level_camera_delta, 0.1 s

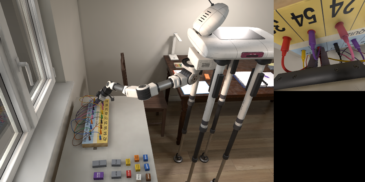R -319 1085 1395, -63 78 -4, 6 1 -100, 11. Base. Camera 1907, 1 56 83, 100 -2 0

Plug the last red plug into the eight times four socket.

R500500500500500500515
